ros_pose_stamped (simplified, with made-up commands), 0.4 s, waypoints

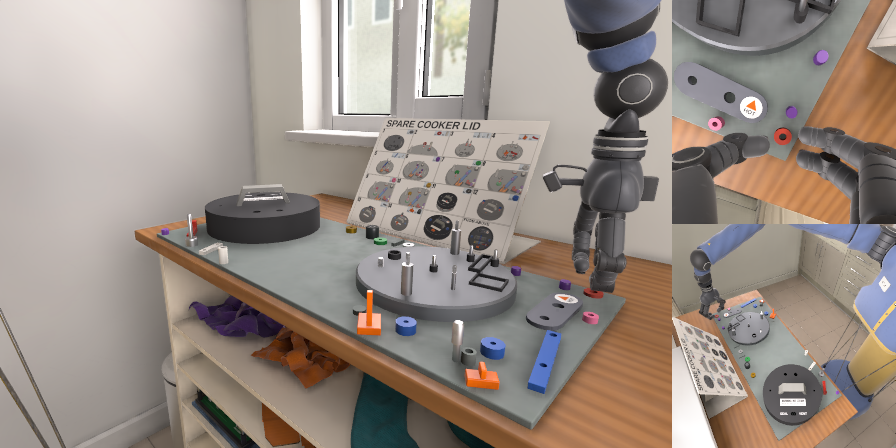R 951 -370 34, 2 2 -100, 77 64 3, 32, tips 0 -28 159, 15 26 160, -15 26 160. Base. Camera 362 -701 278, 43 86 -27, 89 -45 -1
pose: {position: {x: 0.9507, y: -0.3696, z: 0.0340}, orientation: {x: 0.425, y: 0.905, z: 0.012, w: 0.006}}
gripper: {position: 0.0315}
thumb: {thumb_x: 0.0000, thumb_y: -0.0281, thumb_z: 0.1587}
index: {index_x: 0.0152, index_y: 0.0260, index_z: 0.1601}
middle: {middle_x: -0.0152, middle_y: 0.0260, middle_z: 0.1602}
base: {forward: 0.0000, left: 0.0000, turn_left: 0.000}

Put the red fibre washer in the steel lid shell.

pose: {position: {x: 0.9503, y: -0.3702, z: 0.0139}, orientation: {x: 0.428, y: 0.904, z: 0.014, w: 0.008}}
gripper: {position: 0.0320}
thumb: {thumb_x: 0.0000, thumb_y: -0.0279, thumb_z: 0.1587}
index: {index_x: 0.0152, index_y: 0.0264, index_z: 0.1600}
middle: {middle_x: -0.0152, middle_y: 0.0262, middle_z: 0.1604}
base: {forward: 0.0000, left: 0.0002, turn_left: 0.000}
